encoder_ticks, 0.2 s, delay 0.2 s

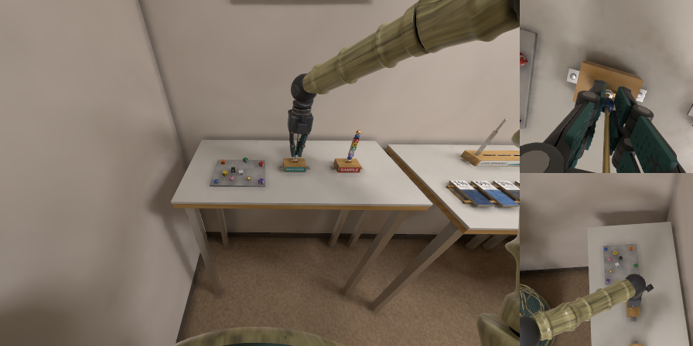R joints 138 15 29 92 -35 -59 33, 800 -123 89, 0 0 -100, 1 -100 0, 13. Torso joints 536. Camera 136 2 497, 78 2 -62, 3 -100 0
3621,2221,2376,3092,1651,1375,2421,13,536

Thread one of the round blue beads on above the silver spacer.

3621,2221,2375,3093,1651,1375,2420,30,536
